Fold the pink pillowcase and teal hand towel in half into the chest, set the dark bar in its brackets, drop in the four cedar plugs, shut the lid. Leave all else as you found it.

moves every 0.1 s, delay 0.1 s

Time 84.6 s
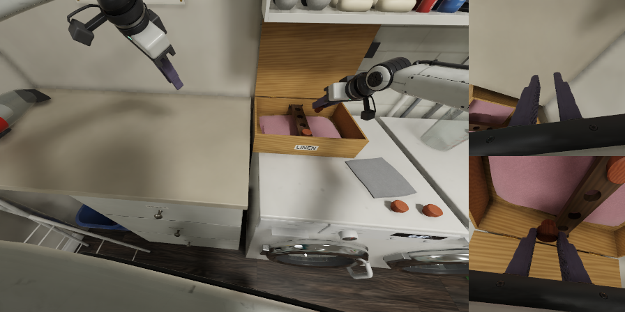C549 R586593391493572569401500489034e608531271 L458558364508587549428471563024e393519290

R472504510500495500500e484506511
R483502506e488503509
R492500503501499500500
hold
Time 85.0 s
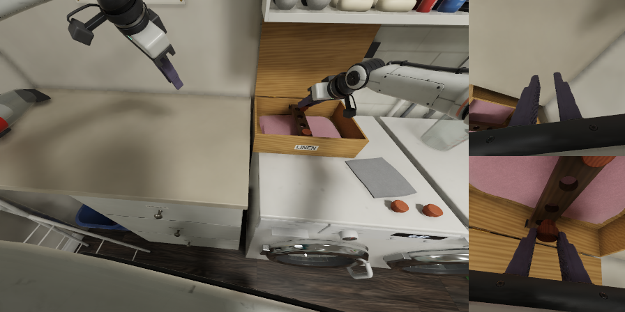C549 R575595395488572568401500483034e600533277 L458558364509587549428471563024e393519290

R501500500
hold
R500501500
R500505500
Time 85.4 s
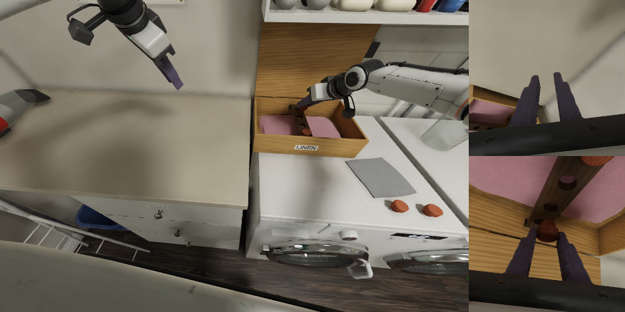C549 R575595395488572569402500483034e600534277 L458558364509587549428471563024e393519290

R500511499
R501515499
R501518499499500500500
R500516500
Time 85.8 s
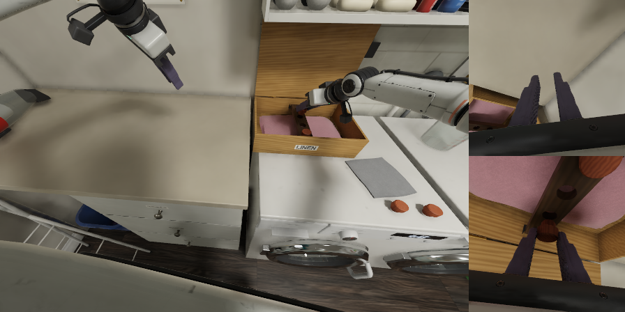C549 R575600395488572568401500483034e600536277 L458558364509587549428471563024e393519290

R499513500
R500510500
R500507500
hold
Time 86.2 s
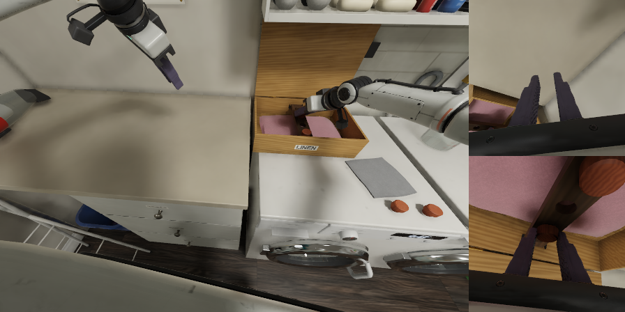C549 R575605395488572568401500483034e599539278 L458558364509587549428471563024e393519290

R500501500
hold
hold
R500500500500500500518 L506502501500499499503
R500499500 L514505502501498498508
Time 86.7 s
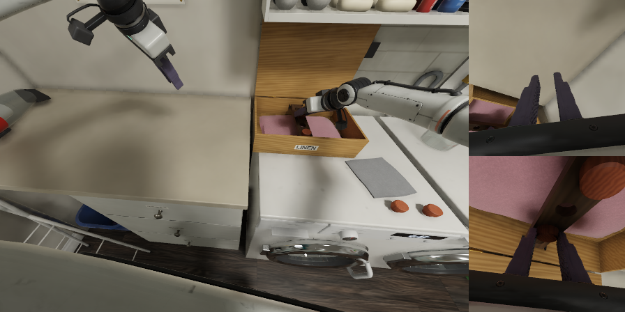C549 R575606395488572568402500483034e599540278 L458558364509587549428471563024e393519290

R500496500 L525509503501497497500
R500492500 L535513504501496495513
R501485498 L544516506502495494500
R502480494500500499500e507484495 L549518506503494494505
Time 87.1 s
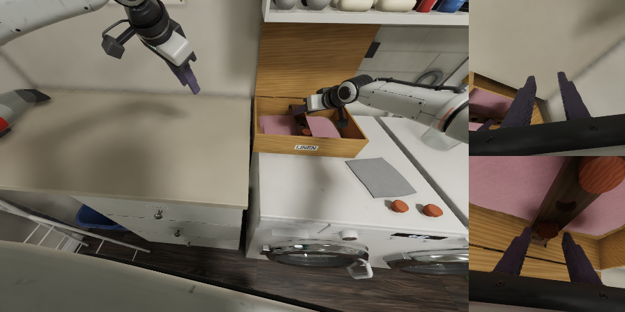C549 R575603395488572568402500483052e600539277 L471562366511585551423475559037e398520295

R504476486499499498500e512476490 L550519506503493494500
R506476477498498497500e518476485 L550519507503494493505
R508477467497498496500 L551518507503494493500
R510480459496498494500 L551518506503494493505e538505514
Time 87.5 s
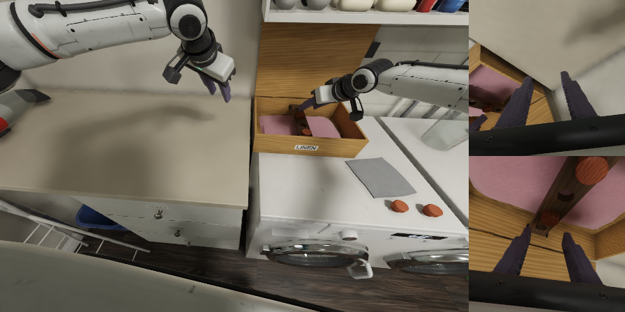C549 R577593387490574567402504481052e605530273 L494571369514582556416480550047e413521303

R512480456495498494500 L550518506503494493500e539506512
R512481455495498494500 L550518507503494493505e540509510
R511482455495497494500 L550519507503494493500
R512482455495497494500 L550518507503493493505
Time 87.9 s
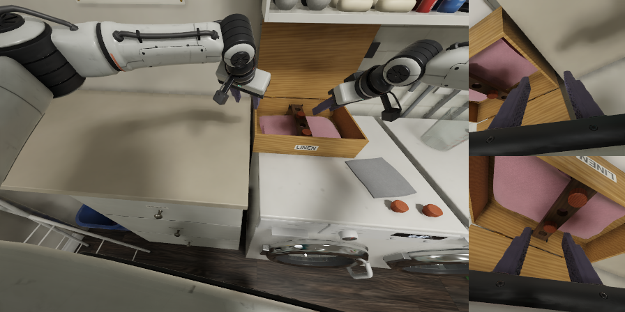C549 R582584368495578562403512478052e616520260 L516579372516578560409487541057e431525309

R512481455495498494500e516486469 L550517507503493493500
R512481454495498494500e514487469 L549517507503494493503
R511481454495497494500 L545516506503495493500
R512481455495497494500 L539514505503495494500
